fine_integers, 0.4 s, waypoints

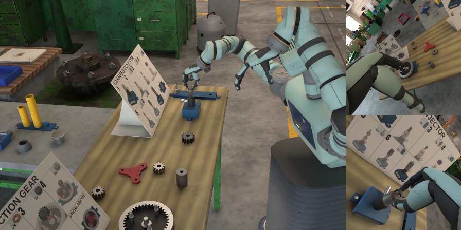R 514 -329 140, 1 0 -100, 85 -53 1, 12, tips 13 23 104, 13 57 105, 6 38 53. L 424 171 393, 0 0 -100, -100 0 0, 81, tips 13 10 103, 18 -89 104, 3 -90 105. Base. Camera 780 1052 880, -11 -84 -53, -99 16 -5
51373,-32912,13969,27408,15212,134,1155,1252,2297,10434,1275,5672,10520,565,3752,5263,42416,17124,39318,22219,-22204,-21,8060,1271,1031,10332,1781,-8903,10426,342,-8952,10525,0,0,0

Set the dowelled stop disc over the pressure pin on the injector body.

51292,-32888,13980,27409,15214,145,1326,1257,1607,10583,1324,6631,10672,465,3852,7313,42407,17113,39322,22216,-22200,-32,8060,1271,1031,10332,1781,-8903,10426,342,-8951,10525,14,7,0
